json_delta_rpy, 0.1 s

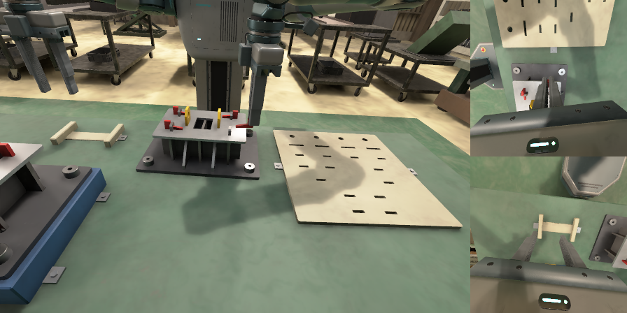R 509 -379 133, 0 0 -100, 4 100 0, 60. L 594 112 117, 0 0 -100, 99 13 0, 5. Camera 1072 50 358, -80 4 -60, 1 100 6

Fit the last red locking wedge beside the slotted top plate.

{"left": {"position": {"x": 0.2, "y": -0.8, "z": -1.7}, "rotation": {"roll": 0.0, "pitch": 0.0, "yaw": -0.3}, "grip": 0.00}}
